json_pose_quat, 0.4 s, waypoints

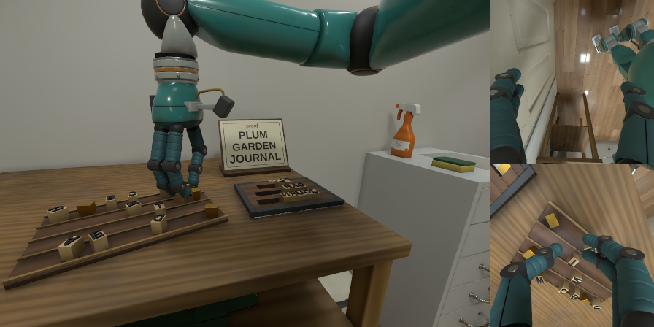R 455 -226 82, 0 0 -100, -46 89 0, 26, tips 0 -22 146, 12 22 147, -12 21 146. L 193 339 275, 1 1 -100, -50 -87 -1, 126, tips 0 75 145, 12 -74 147, -12 -74 147. Base. Head -46 16. Camera 169 -67 201, 67 -69 -27, -72 -70 0
{"right": {"position": [0.455, -0.226, 0.082], "rotation": [0.001, 0.238, -0.971, 0.000], "gripper": 0.026, "thumb": [0.000, -0.022, 0.146], "index": [0.012, 0.022, 0.147], "middle": [-0.012, 0.021, 0.146]}, "left": {"position": [0.193, 0.339, 0.275], "rotation": [0.004, -0.966, 0.260, -0.003], "gripper": 0.126, "thumb": [0.000, 0.075, 0.145], "index": [0.012, -0.074, 0.147], "middle": [-0.012, -0.074, 0.147]}, "base": [0.000, 0.000, 0.000], "head": [-0.799, 0.276]}

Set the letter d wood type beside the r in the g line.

{"right": {"position": [0.473, -0.180, 0.064], "rotation": [-0.003, 0.219, -0.976, -0.001]}, "left": {"position": [0.194, 0.339, 0.275], "rotation": [0.003, -0.966, 0.260, -0.003]}}
